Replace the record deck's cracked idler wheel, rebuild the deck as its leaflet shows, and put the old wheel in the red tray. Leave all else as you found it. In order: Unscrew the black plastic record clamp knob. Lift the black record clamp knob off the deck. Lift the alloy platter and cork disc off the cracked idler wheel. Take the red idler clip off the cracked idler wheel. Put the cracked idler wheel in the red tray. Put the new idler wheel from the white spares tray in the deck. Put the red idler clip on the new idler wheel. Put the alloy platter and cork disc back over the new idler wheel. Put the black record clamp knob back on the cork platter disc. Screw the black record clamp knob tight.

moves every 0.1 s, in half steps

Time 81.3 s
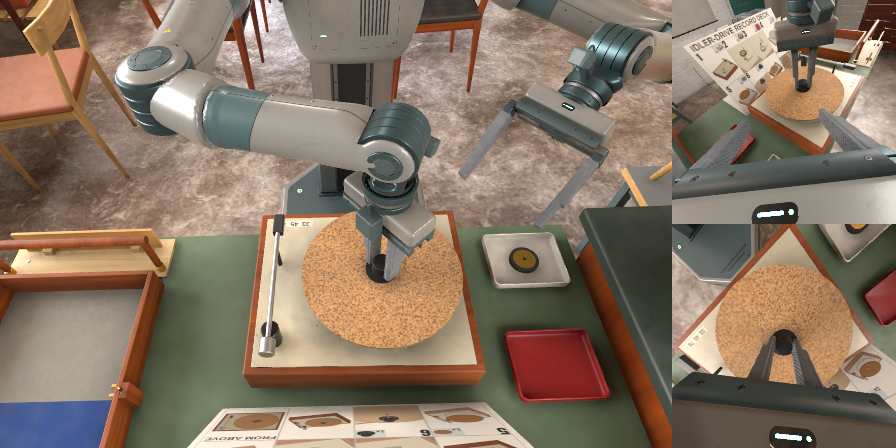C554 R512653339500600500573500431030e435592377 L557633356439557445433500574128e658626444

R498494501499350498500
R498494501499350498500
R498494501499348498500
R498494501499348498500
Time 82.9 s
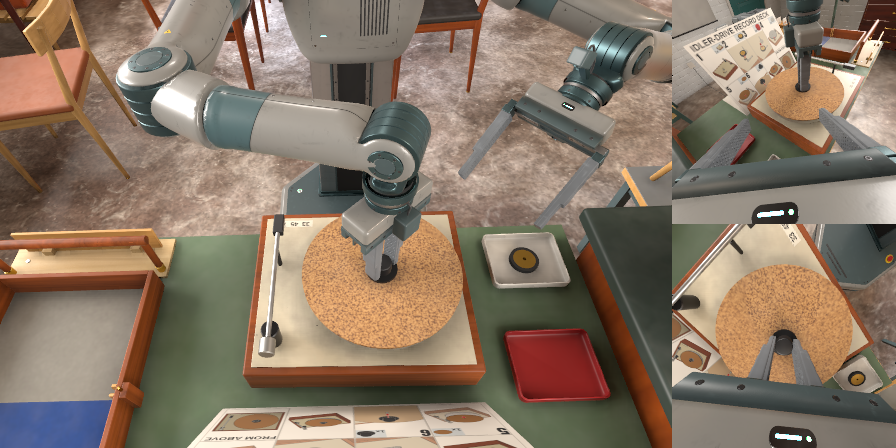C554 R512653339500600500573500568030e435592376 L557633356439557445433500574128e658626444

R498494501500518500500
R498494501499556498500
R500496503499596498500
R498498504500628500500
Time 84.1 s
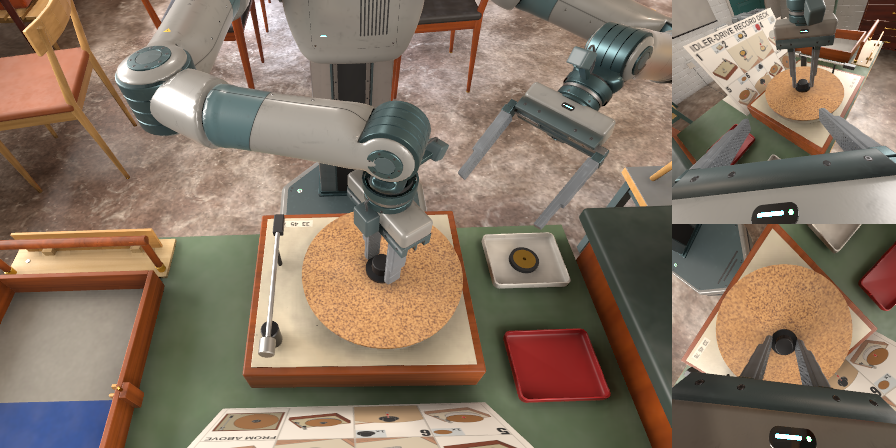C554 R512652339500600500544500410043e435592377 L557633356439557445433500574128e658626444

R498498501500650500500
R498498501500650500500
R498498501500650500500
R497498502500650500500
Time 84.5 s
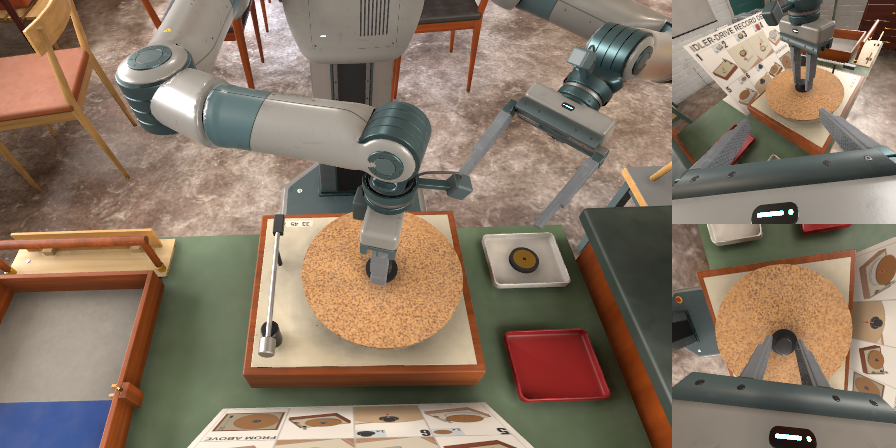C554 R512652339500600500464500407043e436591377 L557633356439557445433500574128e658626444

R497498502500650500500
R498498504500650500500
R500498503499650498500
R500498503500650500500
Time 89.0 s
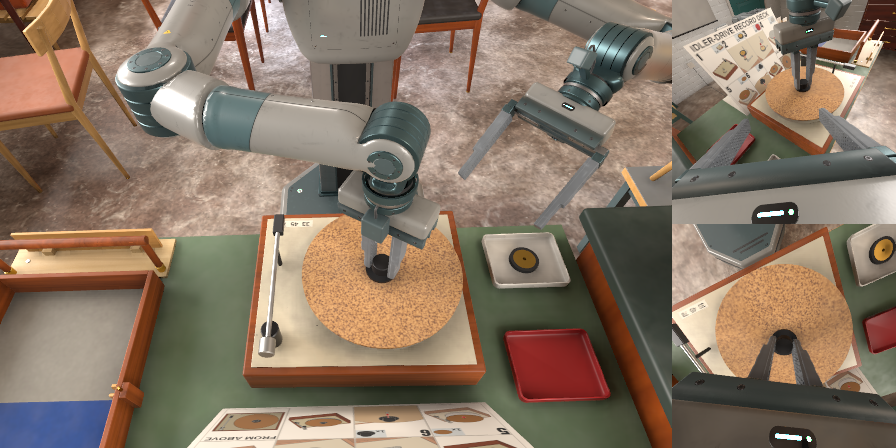C554 R512653339500600500590500457030e435592376 L557633356439557445433500574128e658626444

R497492502500350500500
R497492502500348500500
R497492502500348500500
R497492502500372500500
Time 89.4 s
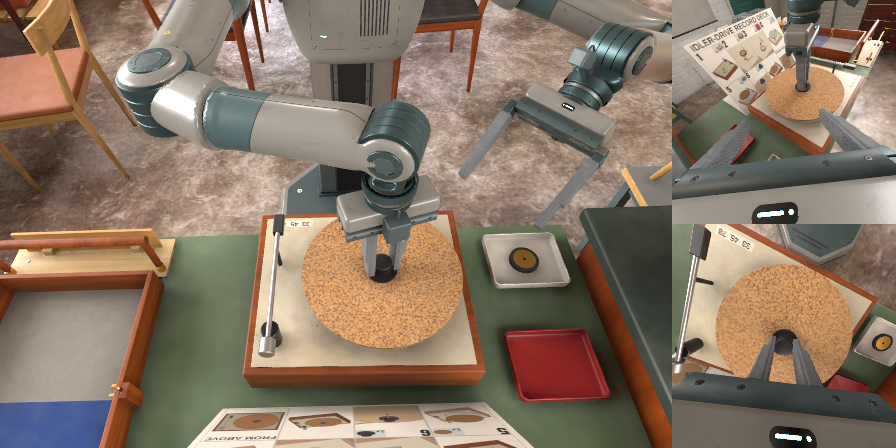C554 R512653339500600500593500538030e435592376 L557633356439557445433500574128e658626444

R497492502500418500500
hold
hold
hold
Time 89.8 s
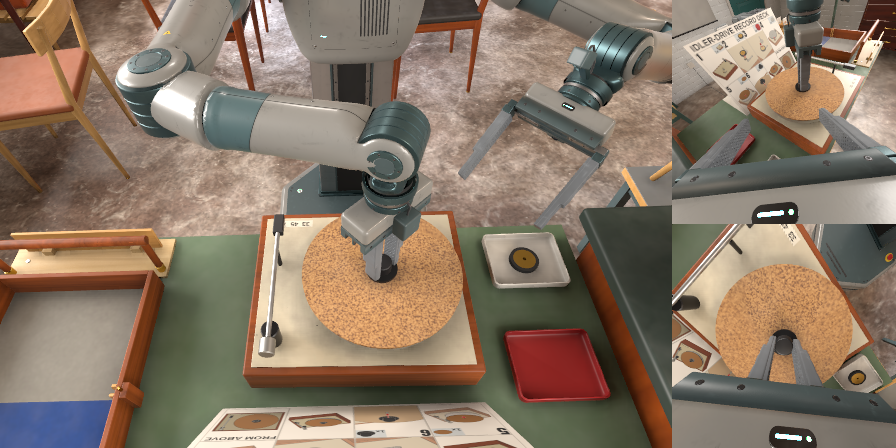C554 R512653339500600500573500568030e435592376 L557633356439557445433500574128e658626444

hold
R497498502
hold
hold
hold
R497498502500500500500
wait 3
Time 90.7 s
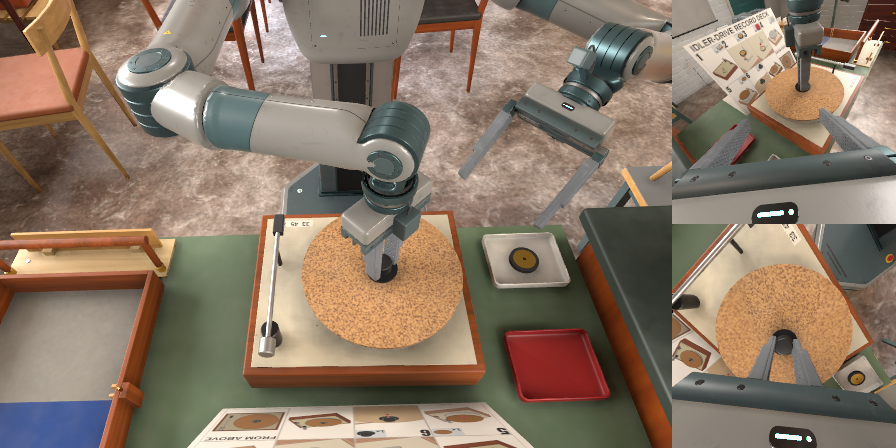C554 R512653339500600500573500568030e435592376 L557633356439557445433500574128e658626444

R497498502500502500514
R497496502500506500500
R500494503500518500500
R500494503500556500500
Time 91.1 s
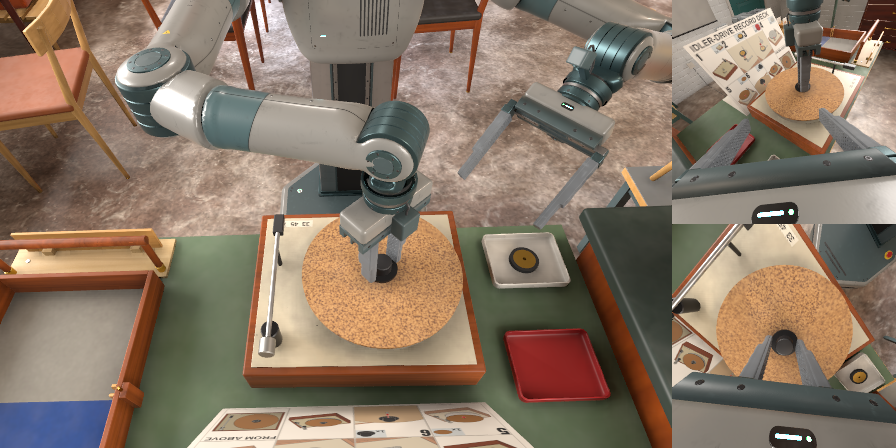C554 R512652339500600500577500564044e435592377 L557633356439557445433500574128e658626444

R500494503500596500500
R498496501500628500500
R497498502500644500500
R497498502500648500500
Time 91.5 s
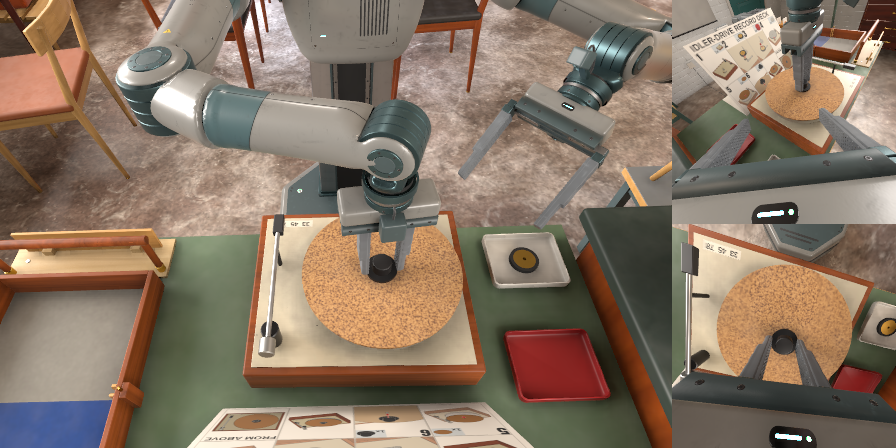C554 R512652339500600500600500502044e435592377 L557633356439557445433500574128e658626444

R498500504500650500500
R500498503500650500500
R500498503499650498500
R498498501499650498500
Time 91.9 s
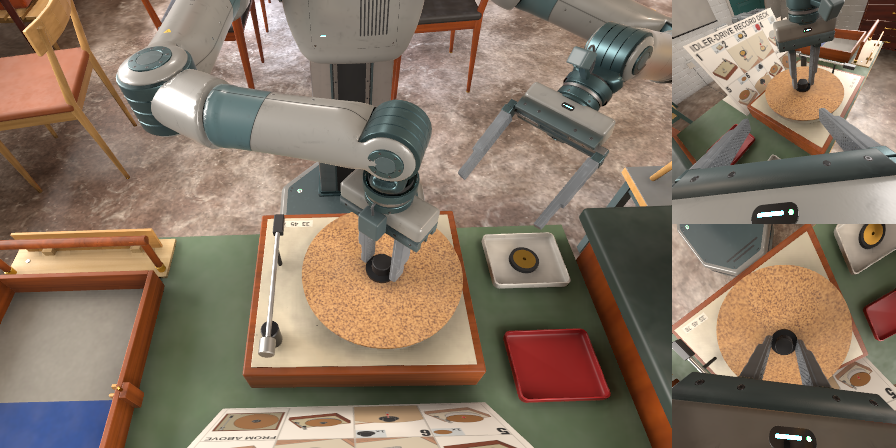C554 R512652339500600500569500428044e436592376 L557633356439557445433500574128e658626444

R498498501499650498500
R497498502500650500500
R497498502500650500500
R497498502500650500500
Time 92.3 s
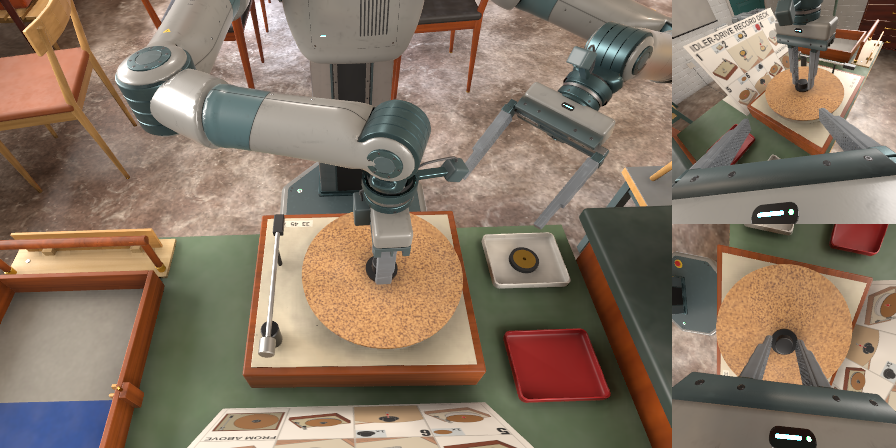C554 R512652339500600500494500400044e435592376 L557633356439557445433500574128e658626444

R498500501500650500500
R498500501500650500500
R498500501500650500500
R500498503500650500500
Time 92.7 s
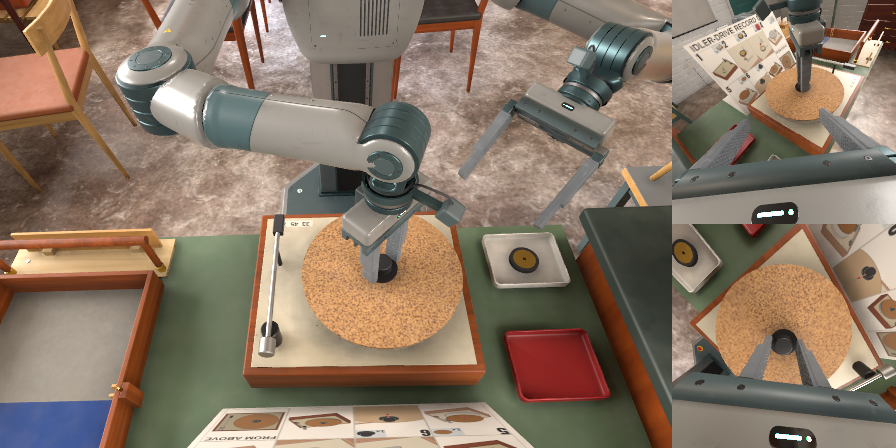C554 R512652339500600500423500437044e436592377 L557633356439557445433500574128e658626444

R500498503500650500500
R498498504500650500500
R497498502500650500500
R497498502500650500500
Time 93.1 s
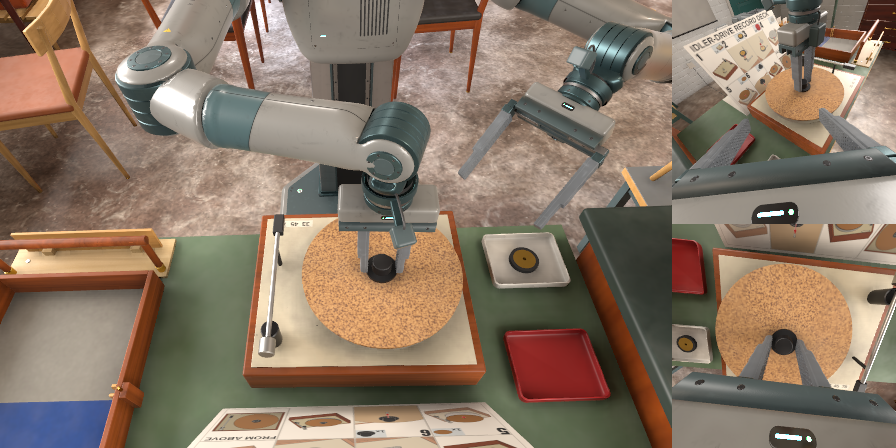C554 R512652339500600501401500514044e435592377 L557633356439557445433500574128e658626444

R498498501498650501500
R498498501498650501500
R500498503500650500500
R498498501500650500500
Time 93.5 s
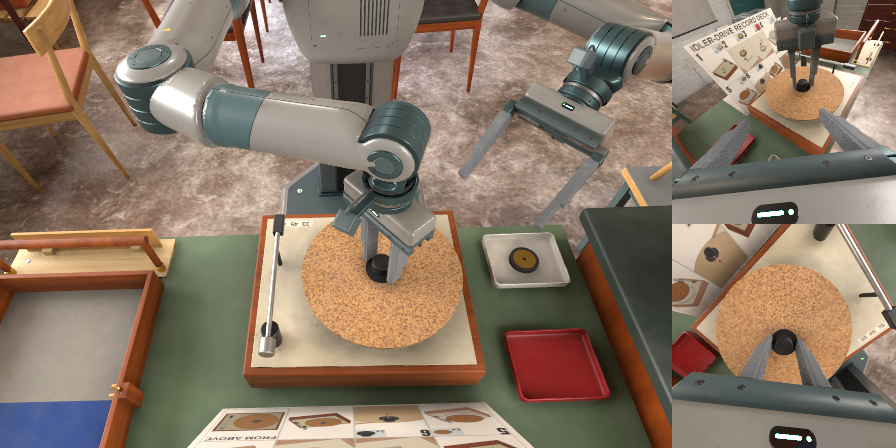C554 R512652339500600500443500582044e435591377 L557633356439557445433500574128e658626444

R497498502500642500500
R497498502500604500500
hold
R498498501500524500500
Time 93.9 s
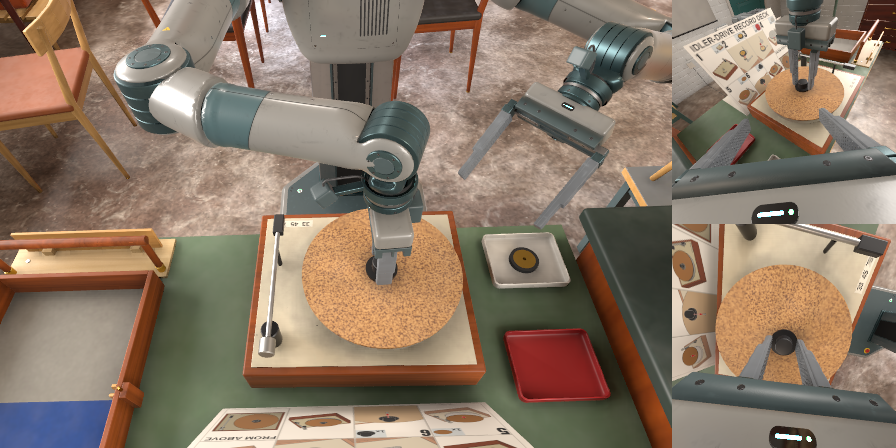C554 R512652339500600500494500600044e435591377 L557633356439557445433500574128e658626444

hold
hold
R498498504
R498498504
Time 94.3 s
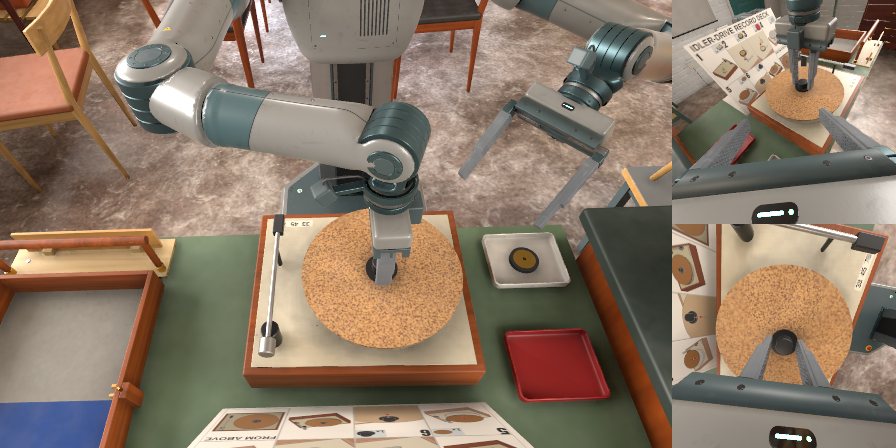C554 R512652339500600500496500600044e435591377 L557633356439557445433500574128e658626444

R498498504500500500460
R498498501500500500460
R498498501500500500461
hold
R498498501500476500500
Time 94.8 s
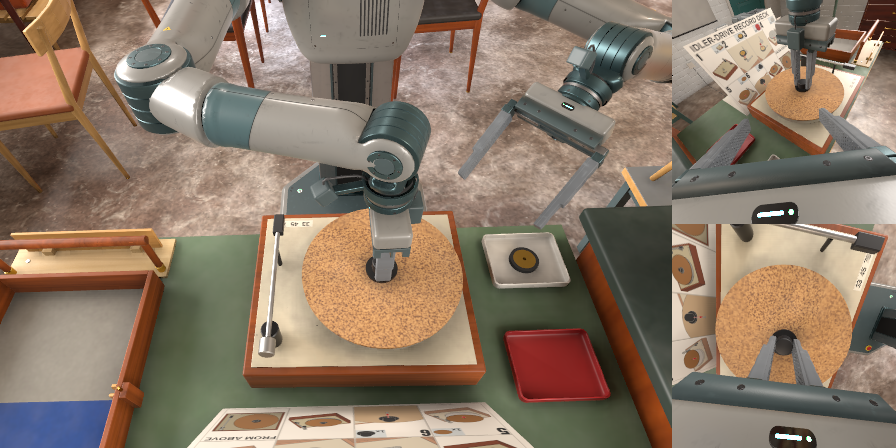C554 R512652339500600500496500600030e435591377 L557632356439557445433500574128e658626444

R498498501500432500500
R497498502499390498500
R497498502499366498500
R497498502500356500500
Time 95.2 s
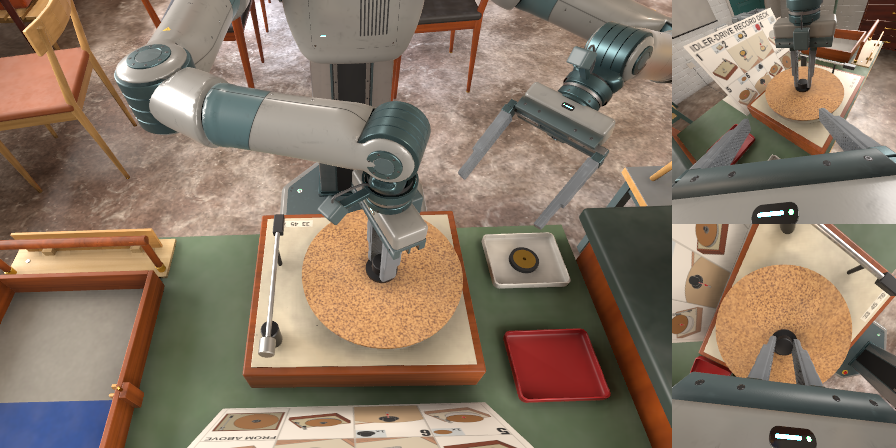C554 R512652339500600500451500587030e435591377 L557633356439557445433500574128e658626444

R498498504500354500500
R498496504500354500500
R498496504500354500500
R498496504500352500500
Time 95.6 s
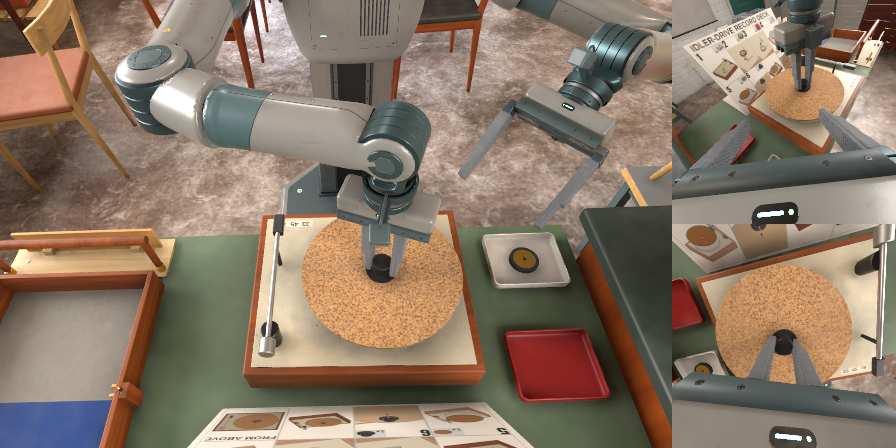C554 R512652339500600500403500526030e435591376 L557633356439557445433500574128e658626444

R498496504500352500500
R498496504500352500500
R498496504500352500500
R498496504500352500500
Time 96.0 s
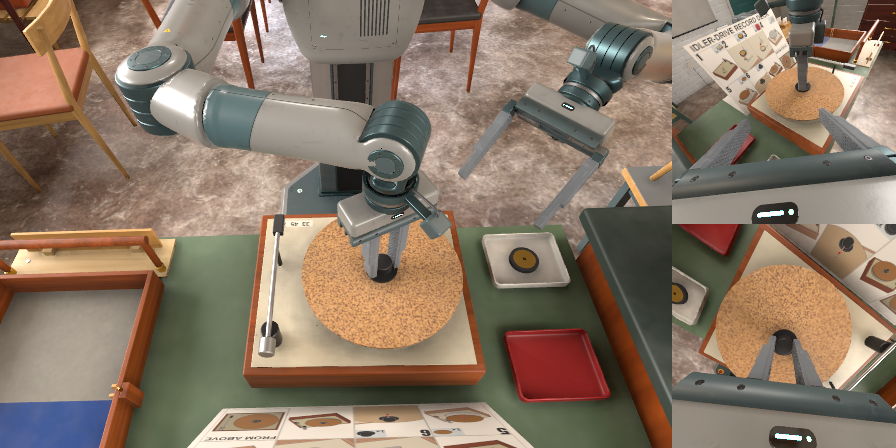C554 R512652339500600500415500448030e435591376 L557633356439557445433500574128e658626444

R497496502500352500500
R497496502500352500500
R497496502500352500500
R497496502500352500500
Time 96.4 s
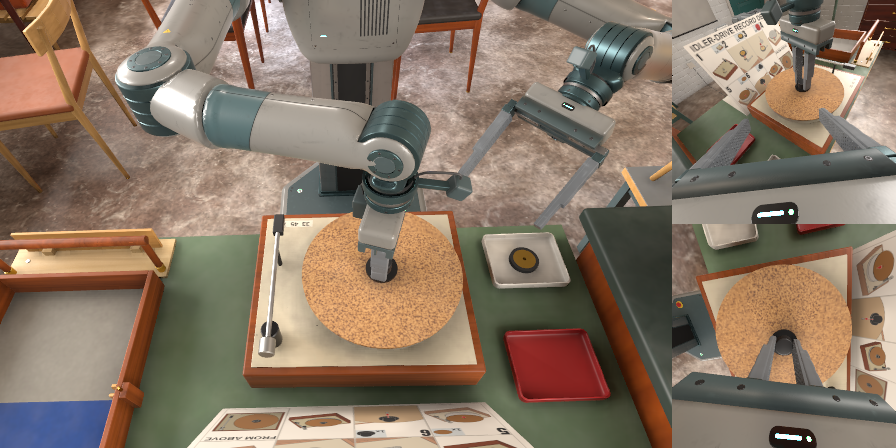C554 R512652339500600500480500402030e435592377 L557633356439557445433500574128e658626444

R497494502500352500500
R497494502500354500500
R497494502500354500500
R497494502500378500500
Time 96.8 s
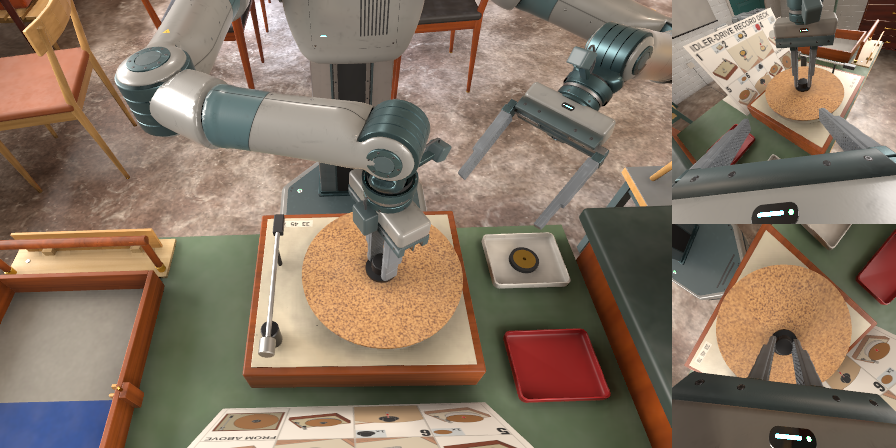C554 R512652339500600500557500418030e435592377 L557633356439557445433500574128e658626444

R497498502500420500500
hold
R500500503500486500500
hold
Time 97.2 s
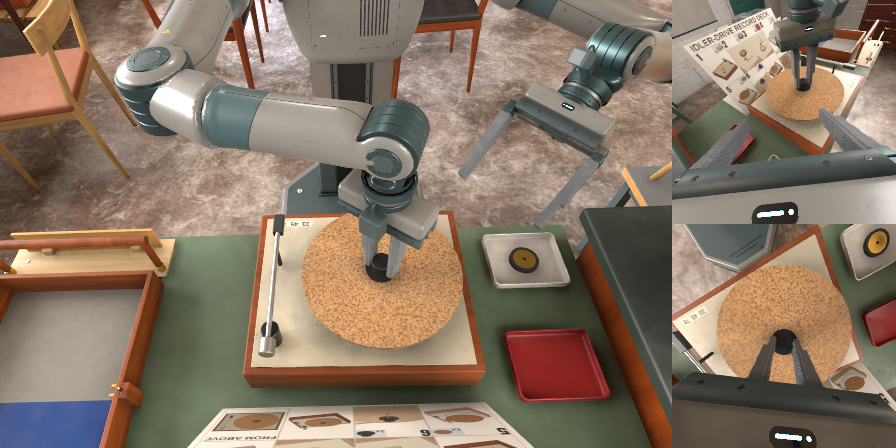C554 R512652339500600500582500442030e435592377 L557633356439557445433500574128e658626444

hold
hold
R497480502 L491508492502512493500
R496464505 L483518480506524485500
R488456511500508500500 L474528472509534478500
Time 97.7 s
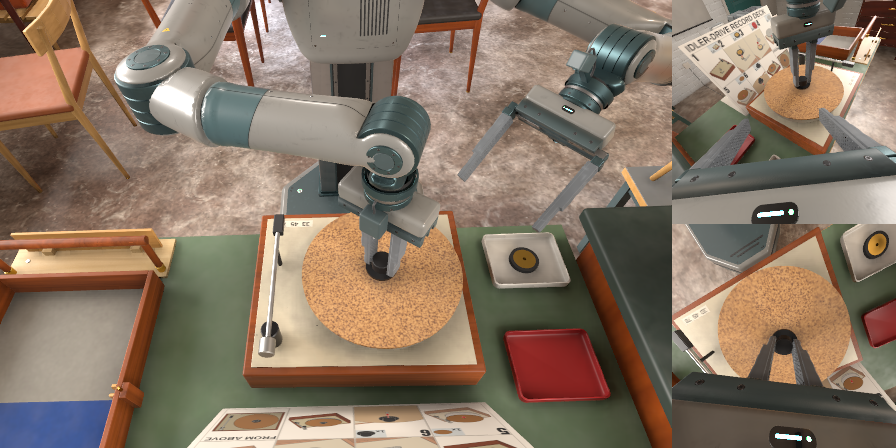C554 R512650339500600500582500443030e435591377 L556634355438559448436501577128e656626442

R477466520500516500500 L470530467511540474500
R464478532500528500500 L469530468510542473500
R454490545500538500500 L472530469510542473500
R447496552502544499500 L473530470510540473500
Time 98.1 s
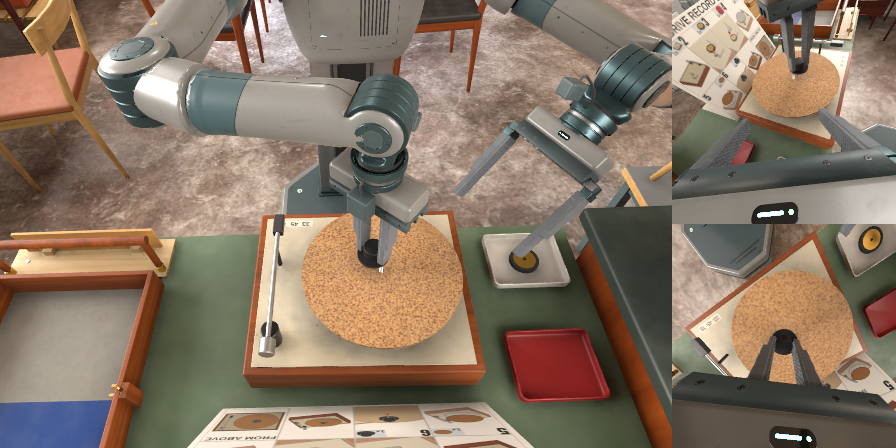C554 R507646343500600499574500433030e430588377 L552639349438571466456504590128e648627427

R442500556502548499500 L474530469510540473500
R442502556503548500500 L476530468510540473500
R441504554503548500500 L476530468510540473500
R442504556501546502500 L477528470508540474500
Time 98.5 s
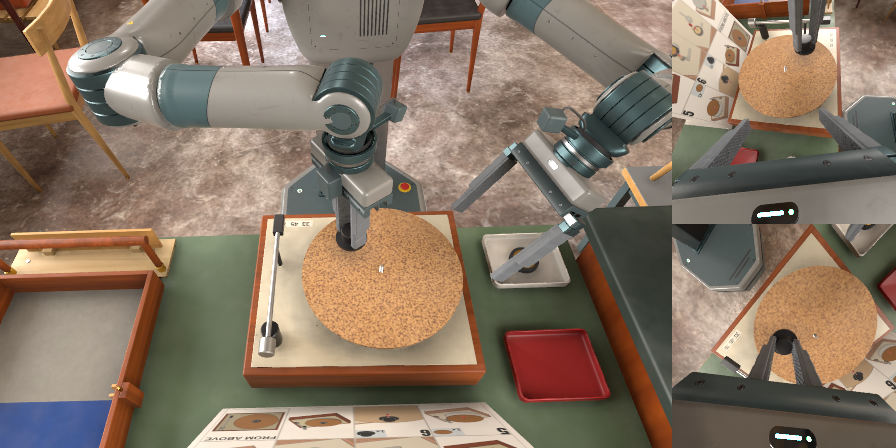C554 R499646351500600500554500416030e419589379 L548644344443581484477503597128e637625413

R442502556500546500500 L478526471508538474500
R442502556500548500500 L483520478506530481500
R442502556502548499500 L488512484504522485500
R445502554503548500500 L494506492503512490500
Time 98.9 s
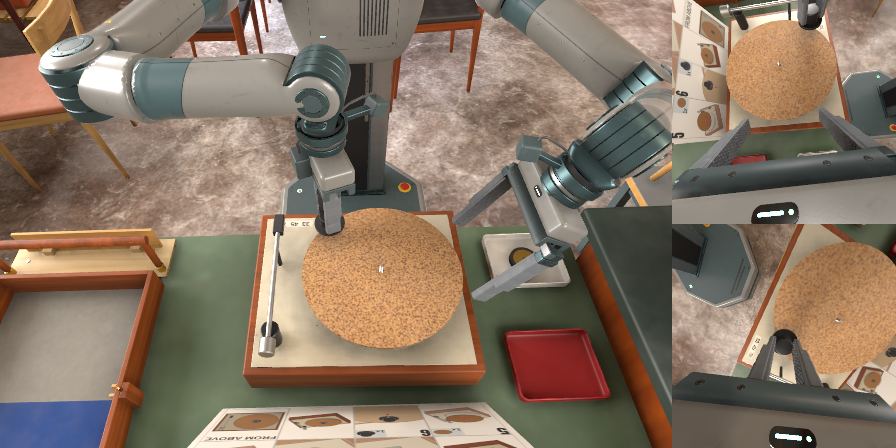C554 R489647360500600499530499405030e408590382 L545648340451587497496501600128e627622403

R448504551503548500500 L495502496501508494500
R457514542501548502500
R465526534500546500500 L498500501
R477538522500546500500
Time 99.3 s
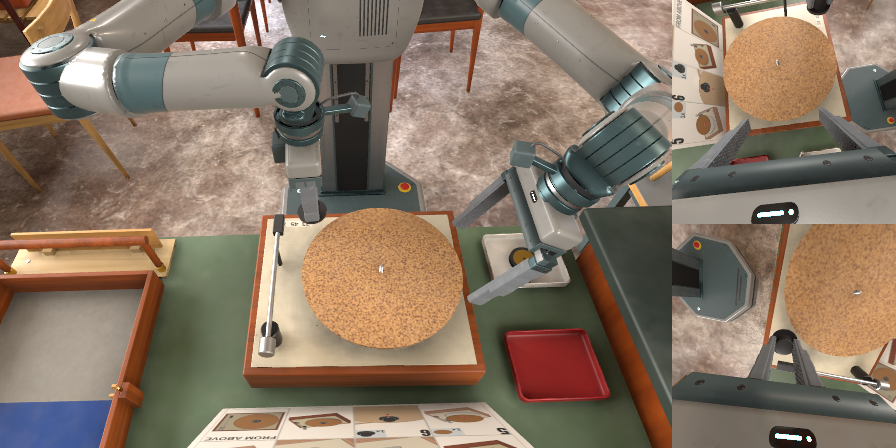C554 R482649367500600500504500400030e400591385 L545649339453588500500500600128e625621402

R487546512500546500500
R495546506500542500500
R498540504500534500500
R500528503500522500500
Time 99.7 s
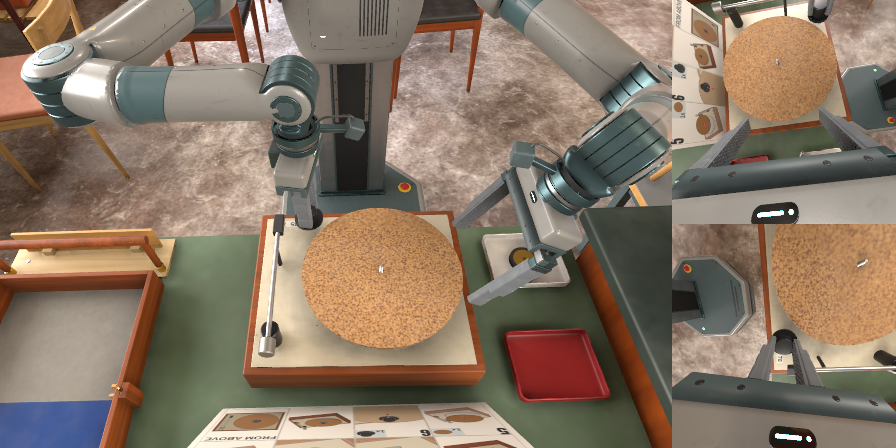C554 R481657368500600500481500402030e398595386 L545649339453588500500500600128e625621402

R500516503500514500500
hold
hold
hold
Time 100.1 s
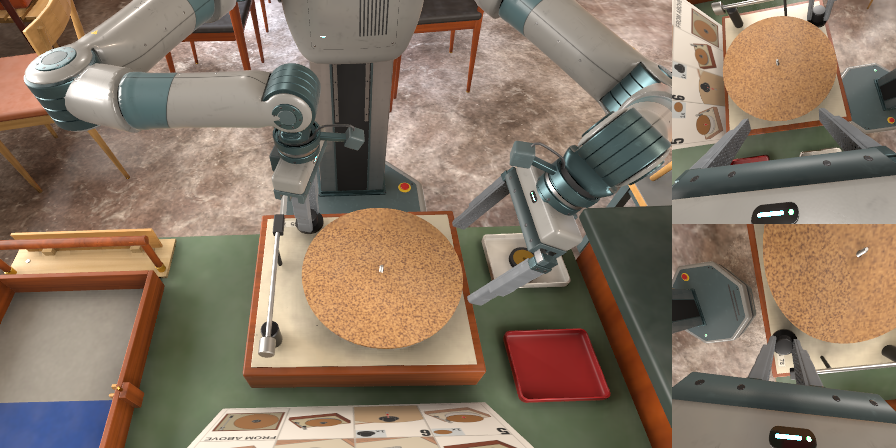C554 R481659368500600500475500403030e398596386 L545649339453588500500500600128e625621402

hold
L498498501
hold
L500498500
R501498502
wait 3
R498498501
hold
R498504501
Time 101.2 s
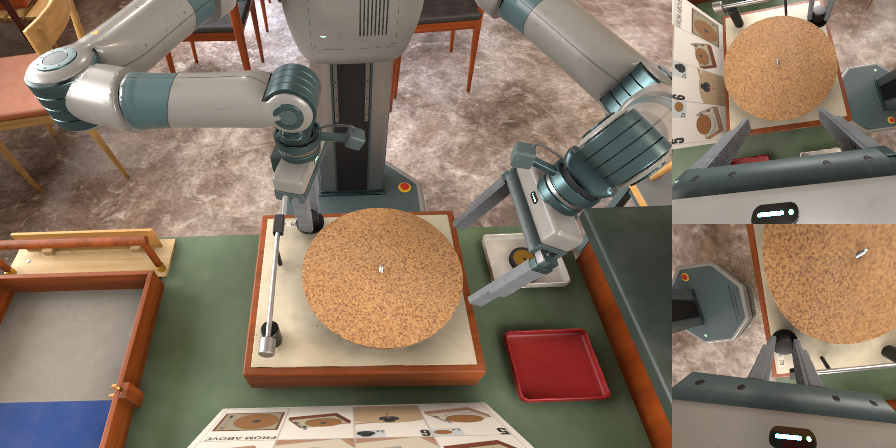C554 R481659368500600500475500403030e398596386 L545649339453588499500500600128e625621402

R500514503
R501518502
R501518502
hold
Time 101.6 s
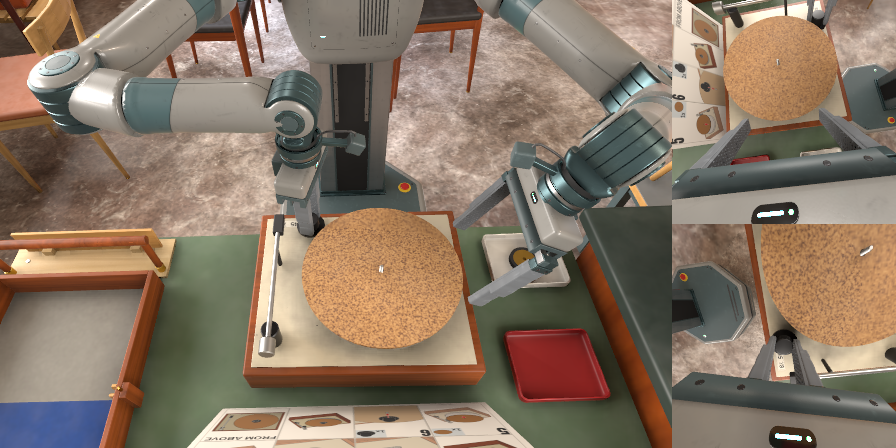C554 R481662368500600500475500403030e398598386 L545649339453588499500500600128e625621402

hold
hold
hold
R498500501500500500514
hold
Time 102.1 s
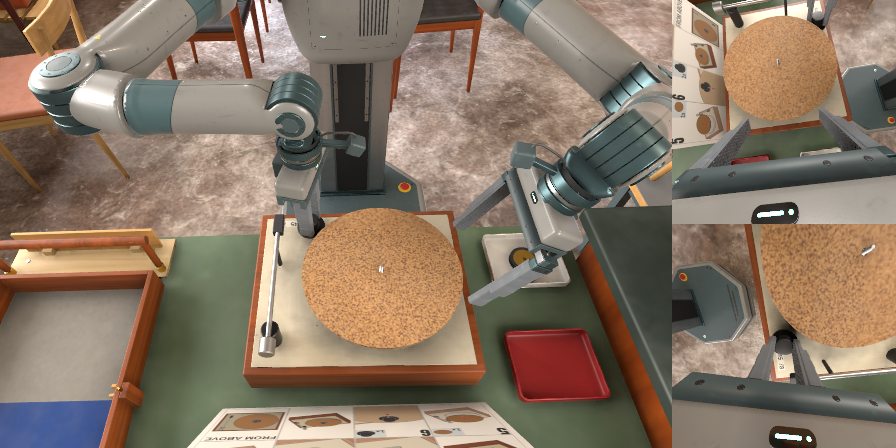C554 R481662368500600500475500403042e398598386 L545649339453588499500500600128e625621402

hold
hold
R500494503e502490499
R500472503
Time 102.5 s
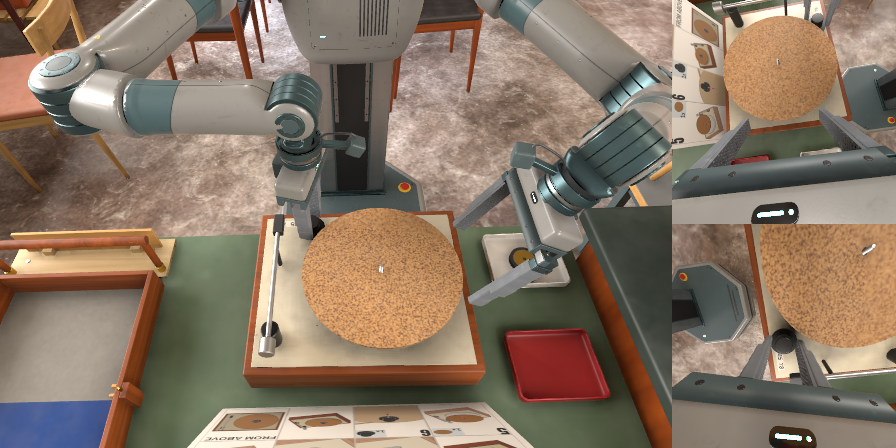C554 R481662368500600500475500403044e398598386 L545649339453588499500500600128e625621402

R500446503
R499422498
R496412495499500498500
R494422479498496491500
